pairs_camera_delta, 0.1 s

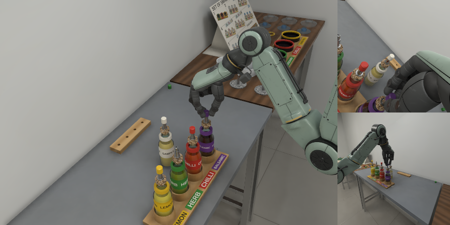R 117 -5 1003, 6 80 59, -96 -11 25, 6, tips 19 41 149, 32 65 150, 8 67 149, -13 51 67. Base. Camera 810, -6 -80 -59

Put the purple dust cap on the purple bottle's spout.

position x=+0 y=+1 z=+1 rotation rx=-0.1 ry=+0.0 rz=+0.0 grip=+1 thumb thumb_x=+0 thumb_y=-1 thumb_z=+0 index index_x=+0 index_y=+1 index_z=+0 middle middle_x=+0 middle_y=+1 middle_z=+0 ring ring_x=+0 ring_y=+0 ring_z=+0 | base forward=+0 left=+0 turn_left=+0.0
